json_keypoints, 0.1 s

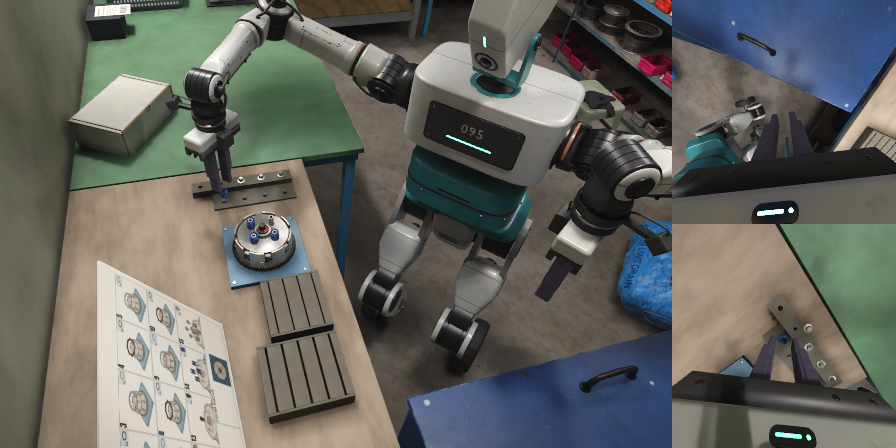R 406 -478 56, 0 0 -100, -100 -5 0, 28. L 400 249 206, 0 0 -100, 99 -17 0, 20. Base. Camera 989 171 855, -58 -33 -74, -54 84 5
{"right": {"points": [406.6, -478.3, 175.8, 430.0, -476.9, 55.7, 382.2, -479.2, 55.9]}, "left": {"points": [400.1, 248.9, 326.1, 419.3, 245.6, 206.1, 379.9, 252.3, 206.2]}, "base": [0.0, 0.0, 0.000]}

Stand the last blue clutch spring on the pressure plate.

{"right": {"points": [405.6, -478.8, 160.8, 429.0, -477.2, 40.7, 381.2, -479.6, 40.9]}}
